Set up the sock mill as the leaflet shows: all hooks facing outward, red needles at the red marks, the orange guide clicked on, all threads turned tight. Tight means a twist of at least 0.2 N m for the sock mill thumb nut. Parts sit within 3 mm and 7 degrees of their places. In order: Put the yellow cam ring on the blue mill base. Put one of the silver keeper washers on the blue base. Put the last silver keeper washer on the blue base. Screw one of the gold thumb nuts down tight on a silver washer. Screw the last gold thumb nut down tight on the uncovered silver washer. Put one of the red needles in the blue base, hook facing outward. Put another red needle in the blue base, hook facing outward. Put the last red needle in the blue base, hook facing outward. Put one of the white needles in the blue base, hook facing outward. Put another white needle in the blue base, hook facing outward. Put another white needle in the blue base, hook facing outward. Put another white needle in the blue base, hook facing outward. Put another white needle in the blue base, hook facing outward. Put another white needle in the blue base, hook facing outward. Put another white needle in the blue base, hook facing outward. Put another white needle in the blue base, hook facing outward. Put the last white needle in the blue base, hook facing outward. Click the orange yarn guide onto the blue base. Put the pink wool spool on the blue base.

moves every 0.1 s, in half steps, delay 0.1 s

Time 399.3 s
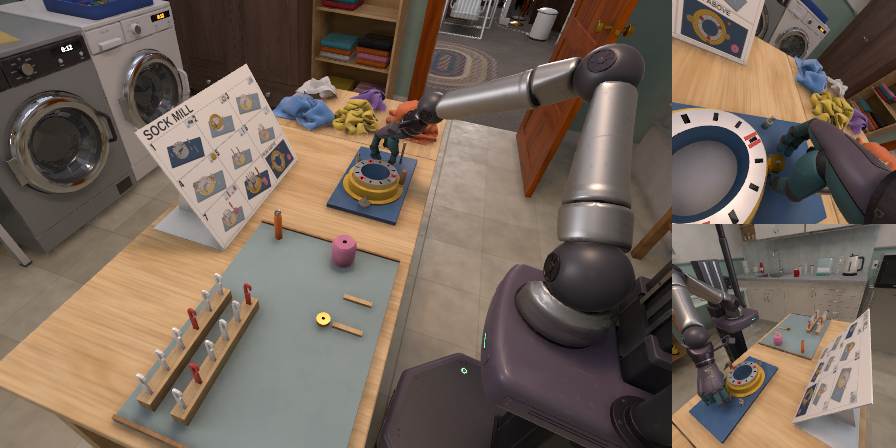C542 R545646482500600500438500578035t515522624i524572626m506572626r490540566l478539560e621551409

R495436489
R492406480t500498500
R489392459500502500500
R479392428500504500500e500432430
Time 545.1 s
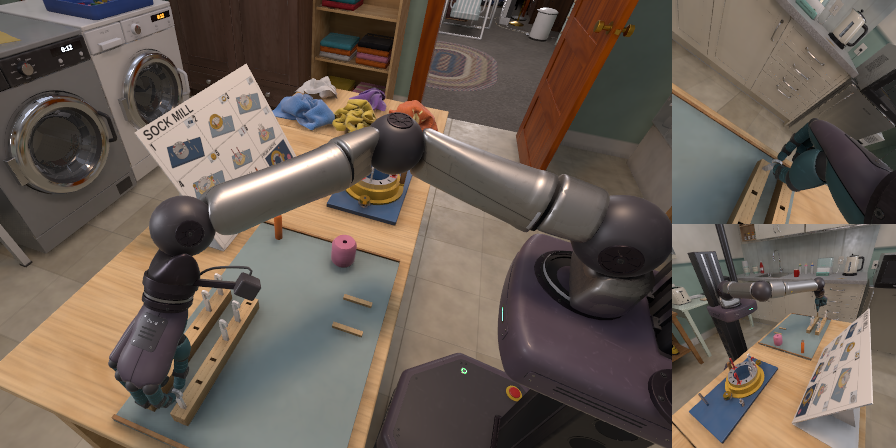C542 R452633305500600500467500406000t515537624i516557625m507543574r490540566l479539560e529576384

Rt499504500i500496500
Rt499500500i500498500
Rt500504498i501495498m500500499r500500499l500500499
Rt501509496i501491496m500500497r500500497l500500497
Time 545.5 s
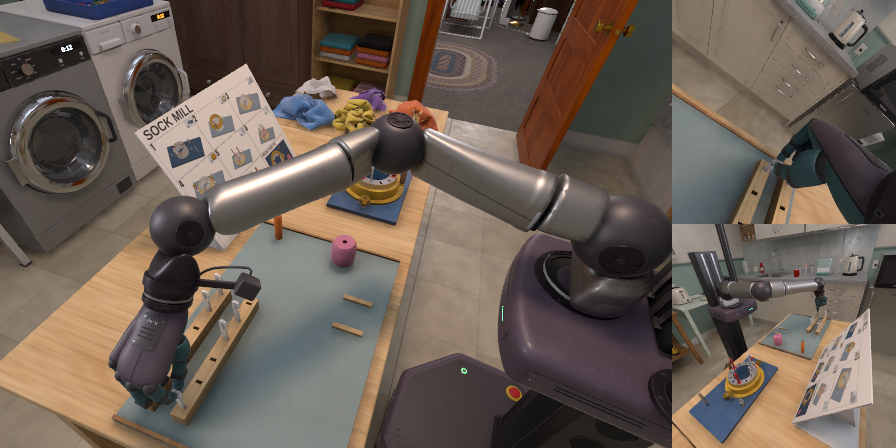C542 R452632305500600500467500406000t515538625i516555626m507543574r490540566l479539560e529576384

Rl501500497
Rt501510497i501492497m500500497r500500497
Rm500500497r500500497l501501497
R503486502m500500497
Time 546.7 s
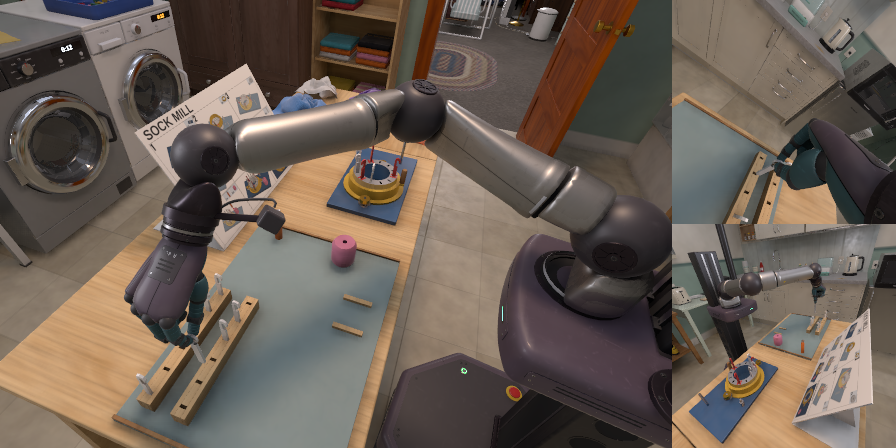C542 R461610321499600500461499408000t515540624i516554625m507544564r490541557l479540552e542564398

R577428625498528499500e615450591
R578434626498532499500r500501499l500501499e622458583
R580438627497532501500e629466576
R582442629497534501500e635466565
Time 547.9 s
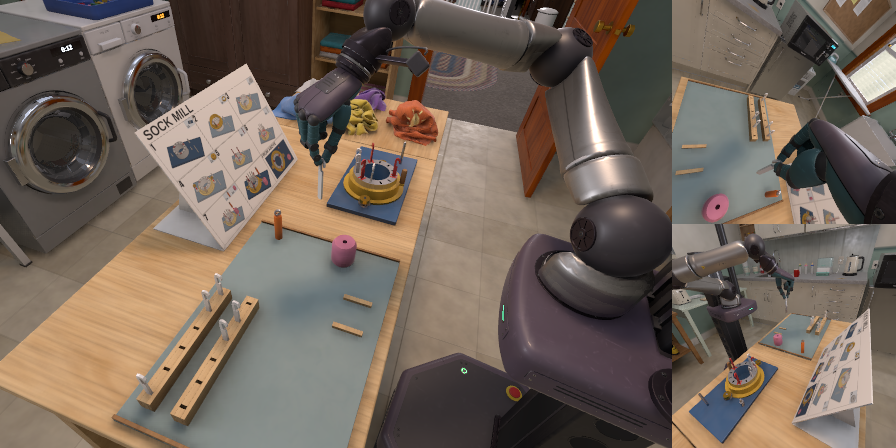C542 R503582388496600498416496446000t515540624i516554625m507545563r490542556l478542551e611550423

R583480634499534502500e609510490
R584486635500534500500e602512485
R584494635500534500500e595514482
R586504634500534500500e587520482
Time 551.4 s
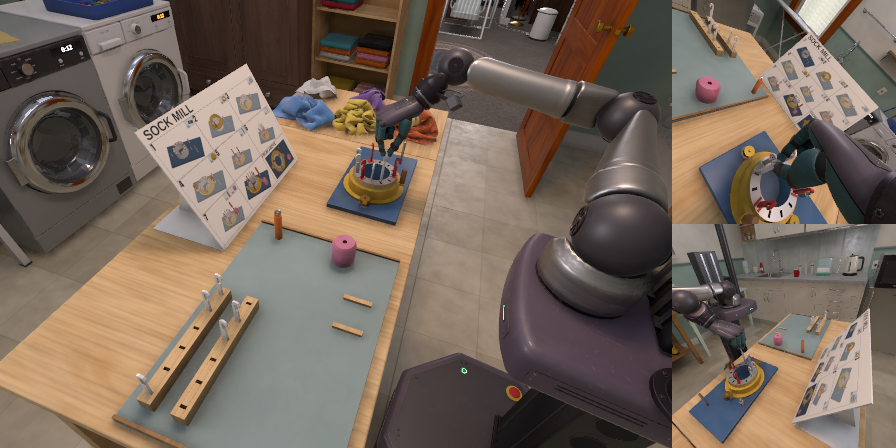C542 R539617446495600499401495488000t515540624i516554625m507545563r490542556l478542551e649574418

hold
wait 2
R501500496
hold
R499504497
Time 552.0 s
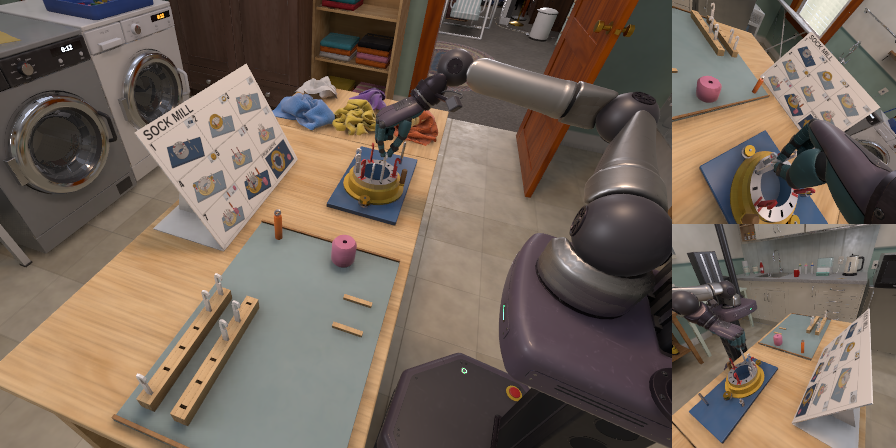C542 R539618446495600499401495488000t515540624i516554625m507545563r490542556l478542551e649574418

R499506497
R499508497
R501510498
R501512498
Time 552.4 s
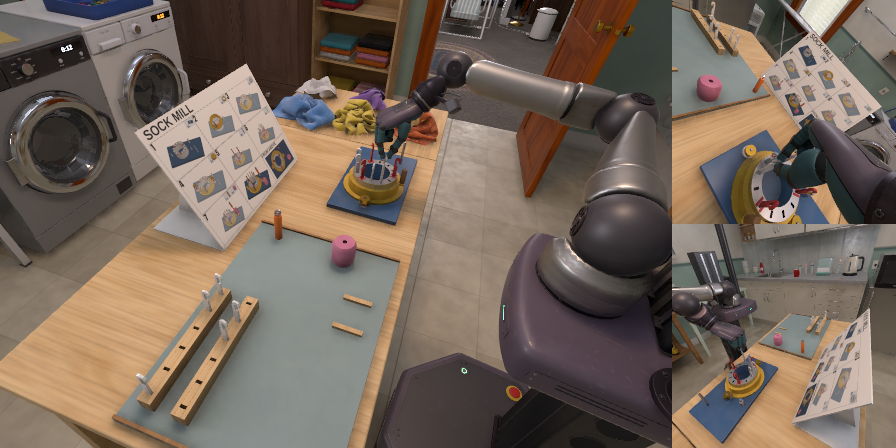C542 R539619446495600499401495488000t515540624i516554625m507545563r490542556l478542551e649575418

R501512498
R499512497
R499512497
R499514497
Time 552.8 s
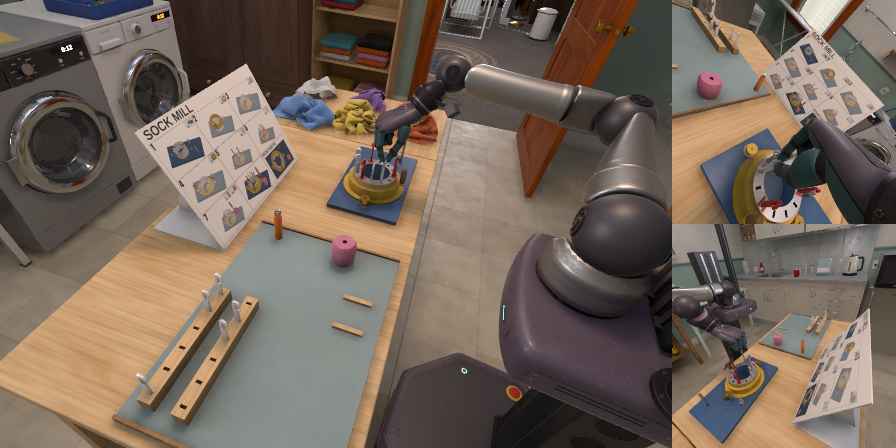C542 R539621446495600499401495488000t515540624i516554625m507545563r490542556l478542551e649576418

R501514498
R501514498
R501512498e499514502
R499512497
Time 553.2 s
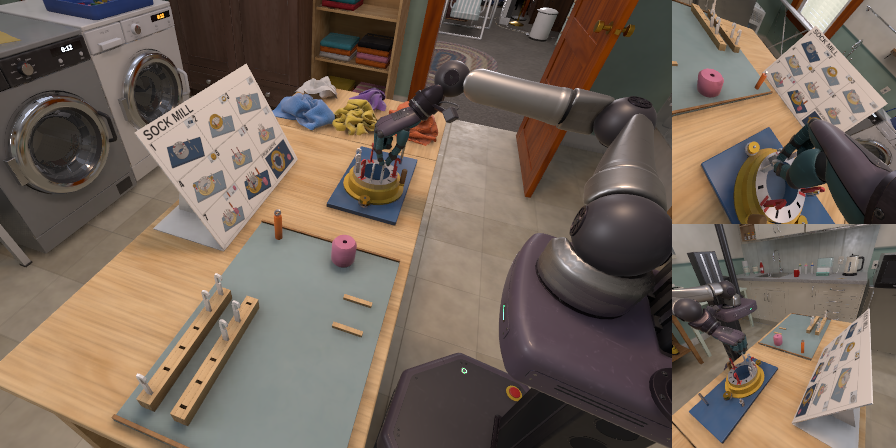C542 R539624446495600499401495488000t515540624i516554625m507545563r490542556l478542551e650577418

R499510497
hold
hold
R501500498
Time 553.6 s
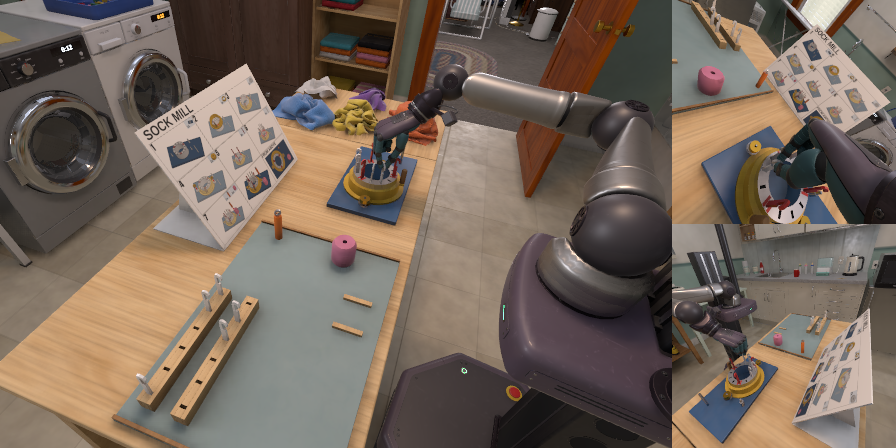C542 R539626446495600499401495488000t515540624i516554625m507545563r490542556l478542551e650578418

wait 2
R499498497i501494498r500501500
R499496497t501503499i501497499
Rt500499500i500501500r500499500
R501490498t500497500i500503500r500499500
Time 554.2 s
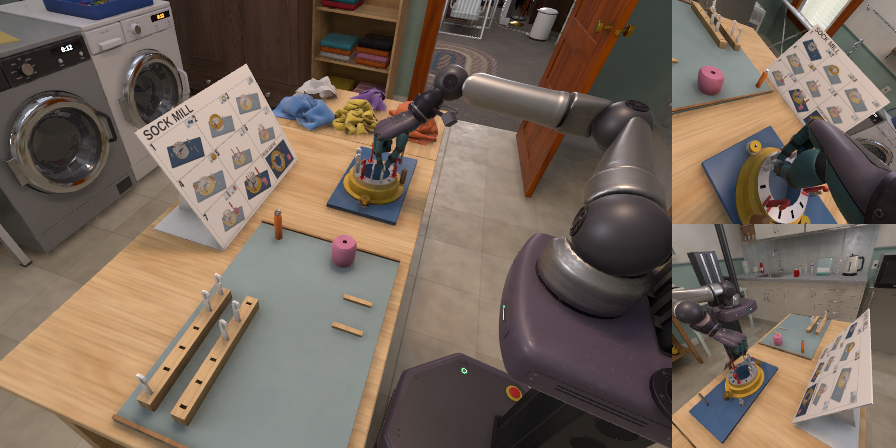C542 R539625446495600499401495488000t516539624i517555625m507545563r490543556l478542551e650578418

R501474498t500495500i499504500
R498454496i499504500
R491438484m500500502r500499502l500499501
R478434465500498500500t500498500m500500504r500497503l501497503e486464503
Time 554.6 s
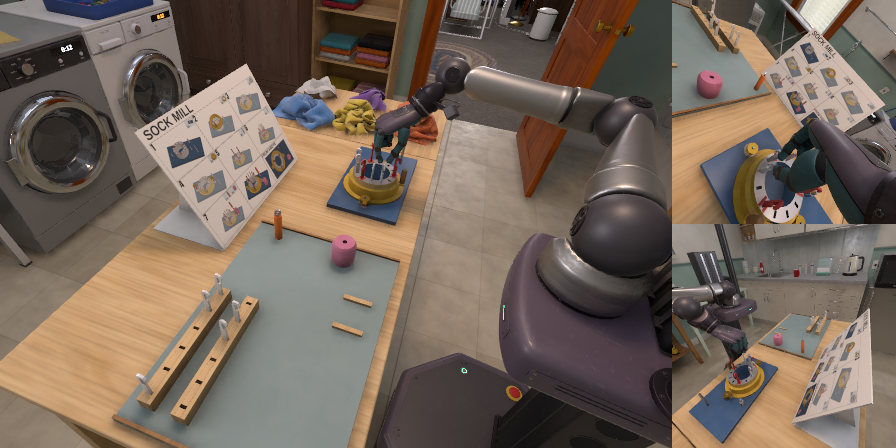C542 R539621446495600499401495488002t515535624i516559625m507545563r490542556l478541551e650576418

R453440434500494500500i500501500m500499504r500499506l500498505e476462507
R432452405500488500500i500501500m500499507e458464515
R416464382501482498500m499500504r500500504l500500502e439462521
R409476370501476498500m499501504l500501503e424468526
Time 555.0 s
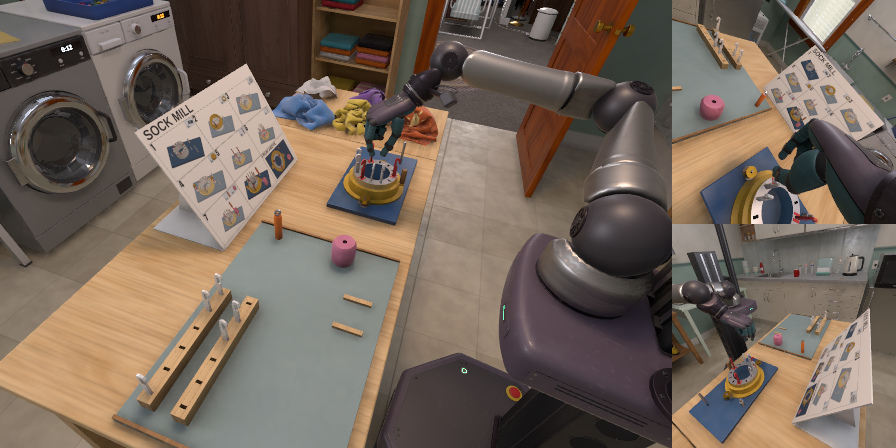C542 R528610432495600499402495482004t515533624i516560625m507544570r490540562l478539556e643568420

R406484365501470498500m500500502r500500502e410474528
R406488365500466500500m500500502r500500502e399480528
R404492367500464500500m500500502l501500501e388486525
R406496368500464500500m500500502r500500502l501499502e382490521
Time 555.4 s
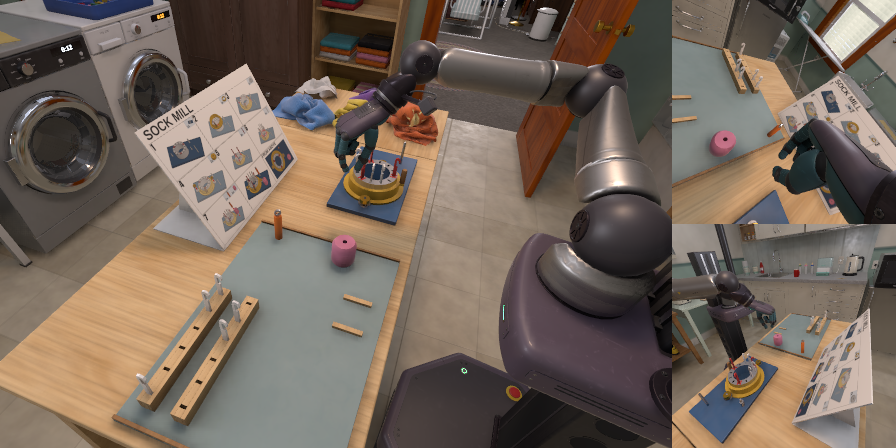C542 R511608409497600499407496464004t515533624i516561625m506544572r490540565l478540558e626563425

R406500368500464500500l500499501e372492514
R409500367501464498500l500499501e365496507
R409502367501464498500e359500498
R409504367500464500500e355506488
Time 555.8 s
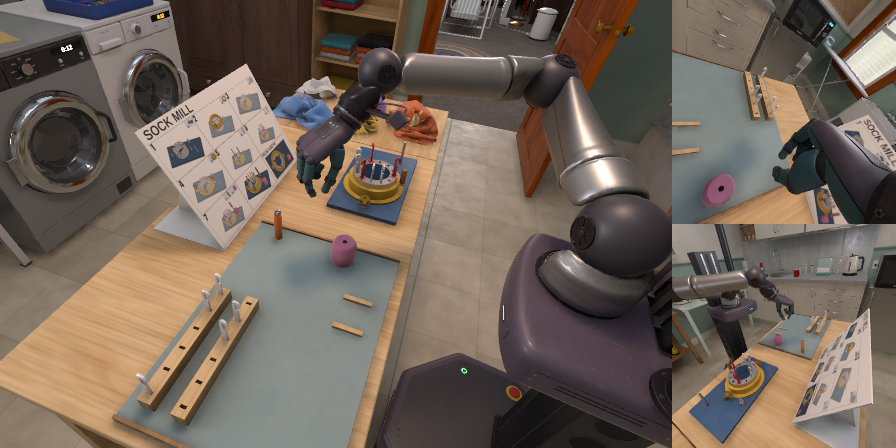C542 R495608387498600499417498444004t515533624i516561625m506544574r490540566l478539560e602562427

R407506366500464500500e349512477
R406508368500464500500e350512465
R406510368502462501500e349516452
R408512369502464501500e350518439
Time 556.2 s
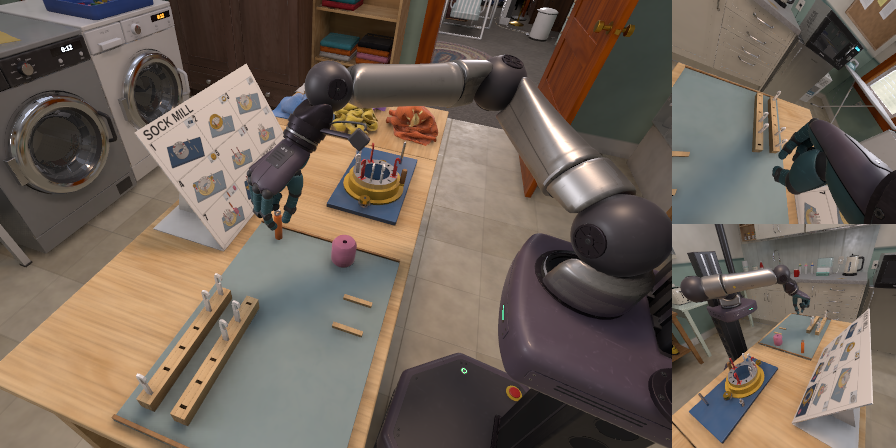C542 R478610364499600499431498427004t515533624i516561625m506544574r490540566l479539560e576564422

R409514367502464501500e354524427
R409516367502464501500e360526414
R409520370502464501500e365528400
R409524370500464500500e369534386
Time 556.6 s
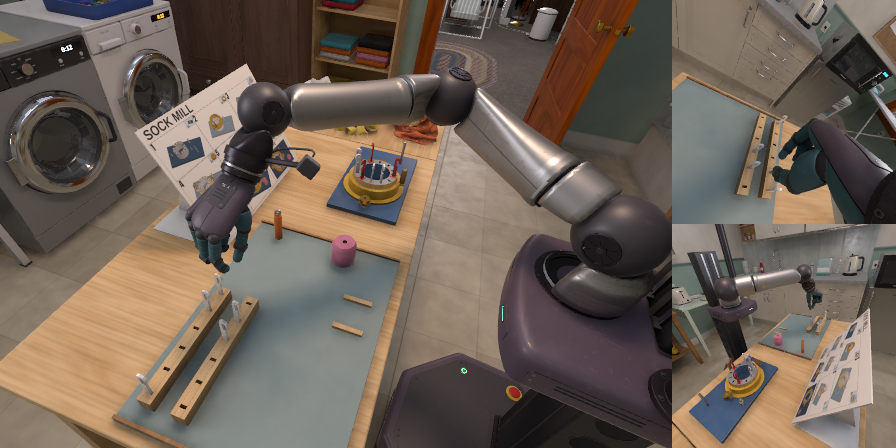C542 R461613342500600499449499414004t515533624i516561625m506544574r490540566l479539560e551568408

R409528370500468500500e377536372
R411534371502474501500e389536361
R415542379502482501500
R427550394502488501500
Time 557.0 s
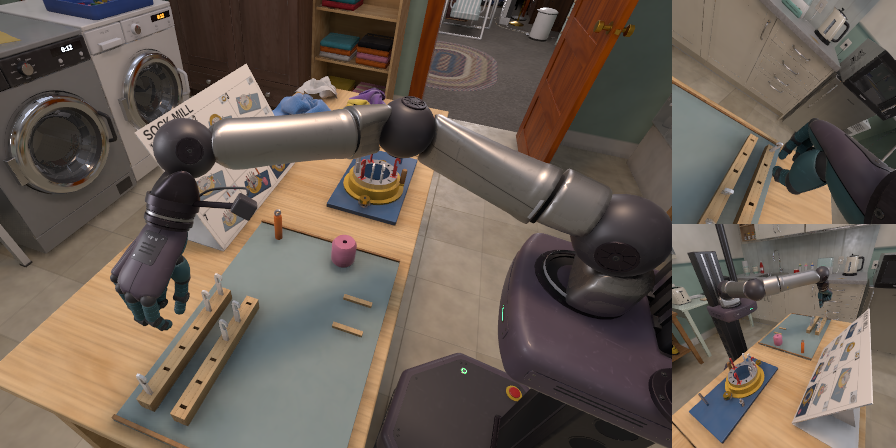C542 R445619320500600500464500407004t515533624i516561625m506544574r490540566l479539560e530574385

R450556427
R472556459501496503500
R489552485
R497546498
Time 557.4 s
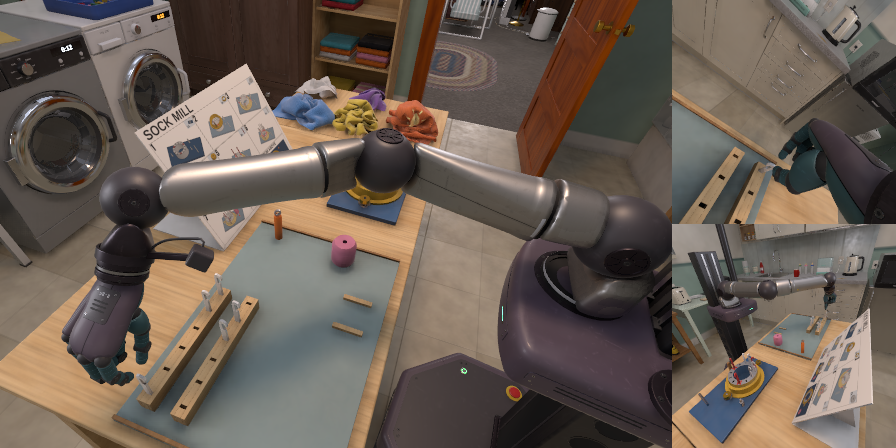C542 R437629310500600500468500405004t515533624i516561625m506544574r490540566l479539560e524579372

R502530501
hold
hold
hold
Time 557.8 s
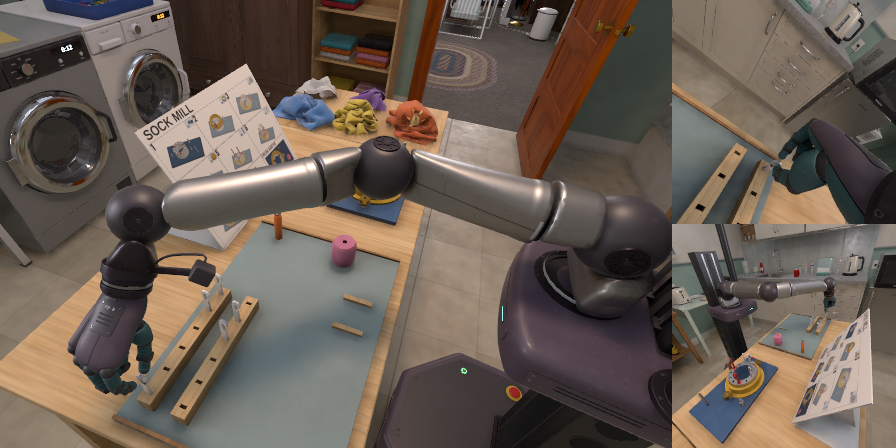C542 R437633310500600500468500405004t515533624i516561625m506544574r490540566l479539560e524581373

hold
hold
hold
R503496502
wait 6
R503498502t499504500i500495500
hold
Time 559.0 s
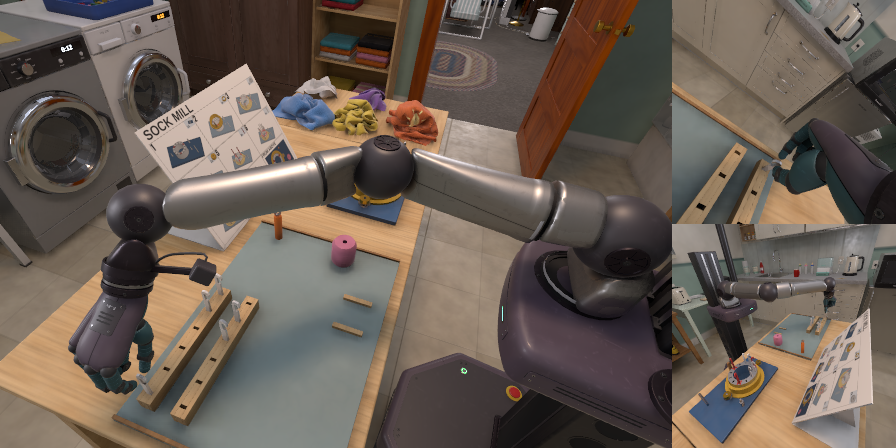C542 R437632310500600500468500405003t515534624i516560625m506544574r490540566l479539560e524581373

Rt500504500
Rt500504500i500495500
Rt500504500i500495500
Rt500504500i501495500
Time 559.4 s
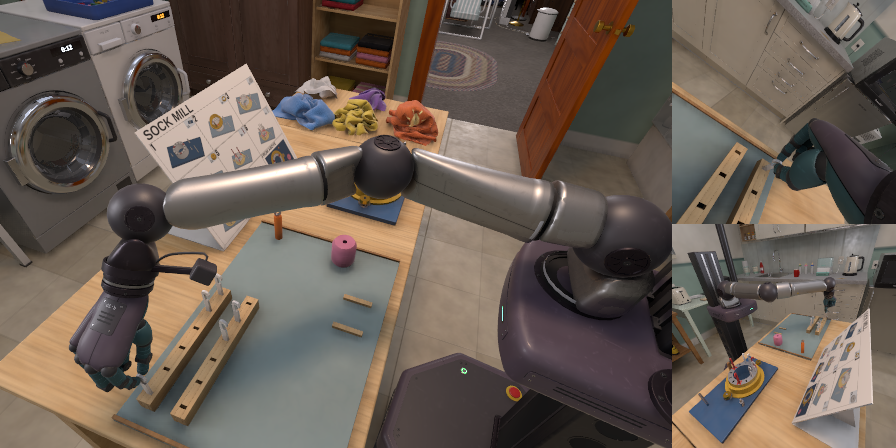C542 R437632310500600500468500405000t515538624i516555626m506544574r490540566l479539560e524581373

Rt501502499i501496498
Rt501507498i501492497m500500498r500501498l500501498
Rt501510496i501491496m500500497r500500497l501500497
Rt501512496i501494497m500500497l501501497
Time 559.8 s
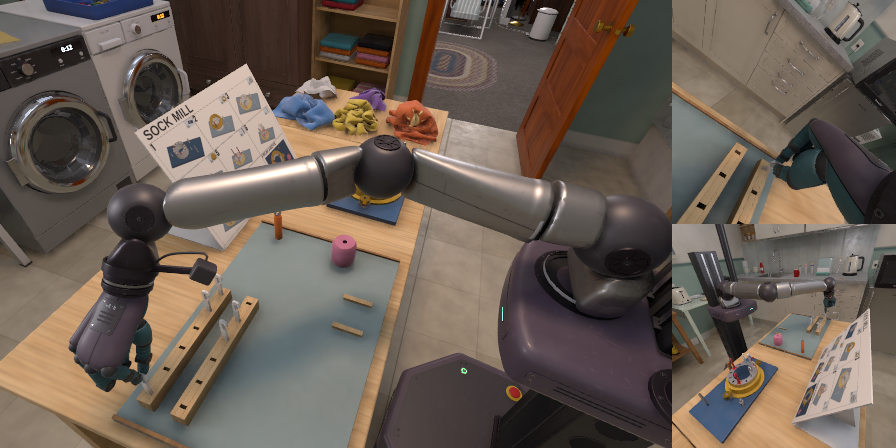C542 R437632310500600500468500405000t515537625i517551625m506544572r490540564l479539558e524581373

Rt501511496i501495497m500500497r500500497l501501497
Ri501495498m500500497r500500497
R504486501m500500497l500500498
R503466499m500500497r500500497l500500498e501490496
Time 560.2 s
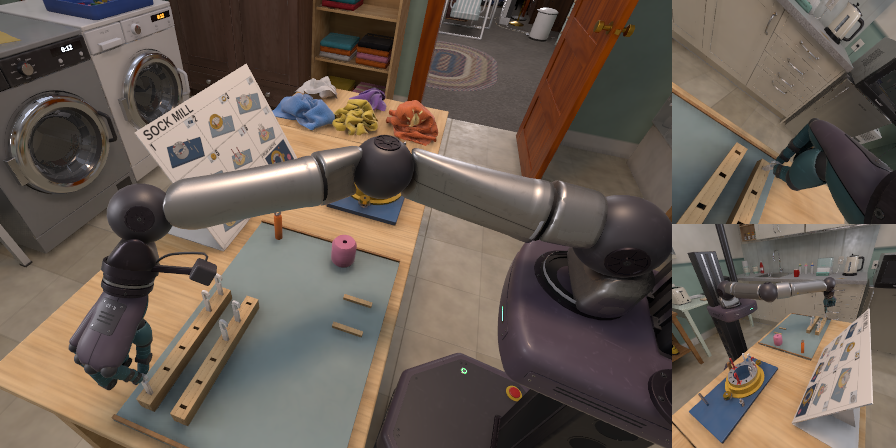C542 R437632310500600500468500405000t515537625i517551625m506544569r491540561l479540555e524581373

R507440507e502480504
R515418517m500500497r500500497l500501498
R531404540500502500500
R554400571500504500500
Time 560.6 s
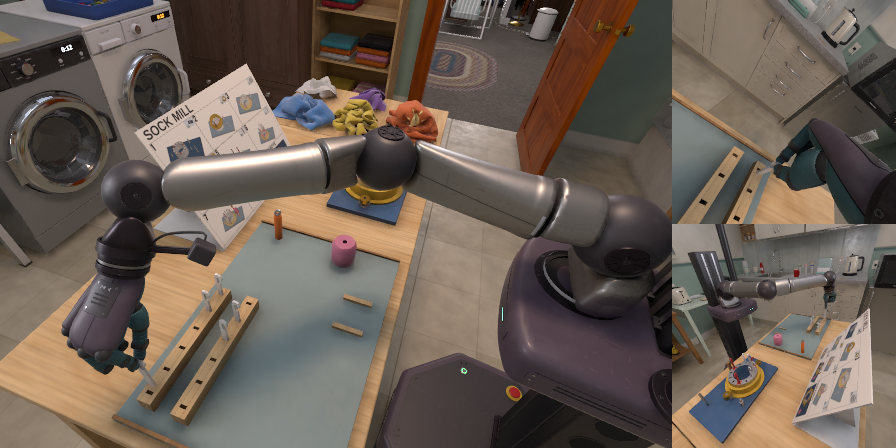C542 R439620313499600500467500405000t515537624i517551625m506544565r491540558l479541553e526575376

R574404597498508499500i501496498m500501498r499501499l500501498e563448606
R587410613498510499500e581454619
R593418619498514499500e596460619
R596424621498516499500t502511497i500496498m500500499r500501499e603464612
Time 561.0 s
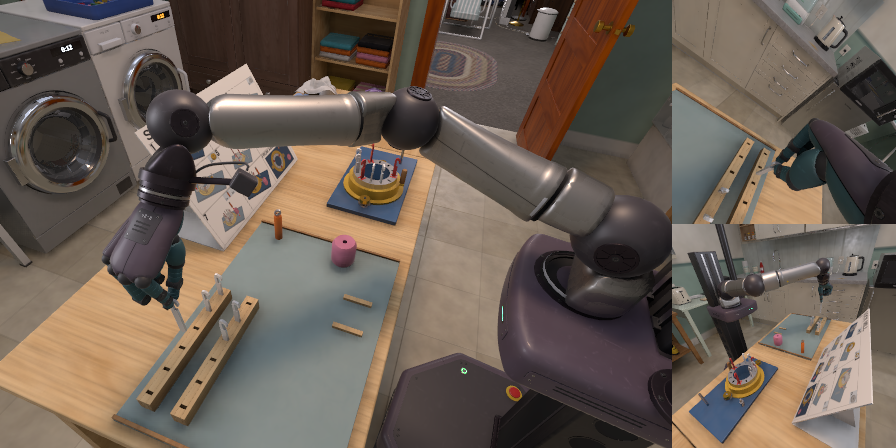C542 R453604330499600500462499408000t514537624i517551625m506545563r490541557l478542551e539566396

R597432624498518499500e613466604
R598438625498518499500e615474593
R599442628497518501500t503511497i501496498r500502499
R601444629497518501500
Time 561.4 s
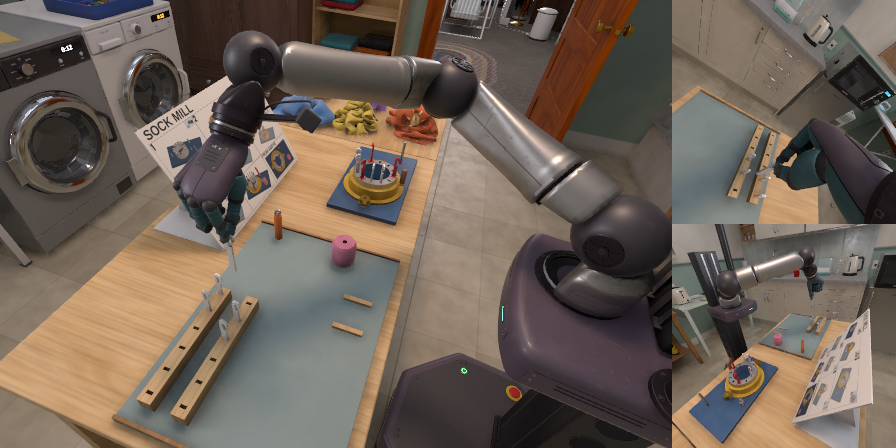C542 R468594349499600499453499412000t514537625i517551625m506545563r490541556l478542551e554562409

R601448632497518501500e630486565
R601454632498518499500e628492554
R601458632498518499500e628496544
R601460632498518499500e626500535
